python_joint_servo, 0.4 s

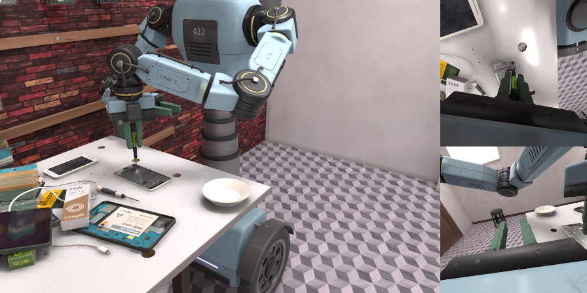R joints 27 31 -54 113 -66 36 -69, 325 69 119, -5 100 0, 100 5 -1, 28. L joints 62 17 -58 87 61 -109 118, 481 79 75, 0 -1 -100, -87 49 0, 14. Torso joints 193. Camera 1041 752 427, -75 -54 -39, -58 81 0
right.servo_j([0.470, 0.533, -0.942, 1.965, -1.153, 0.625, -1.212])
right.gripper.move(0.028)
left.servo_j([1.084, 0.289, -1.006, 1.515, 1.061, -1.908, 2.064])
left.gripper.move(0.014)
torso.move(0.193)

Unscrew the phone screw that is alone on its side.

right.servo_j([0.470, 0.533, -0.942, 1.964, -1.152, 0.626, -1.213])
left.servo_j([1.010, 0.241, -0.894, 1.516, 0.948, -1.978, 2.707])
left.gripper.move(0.000)
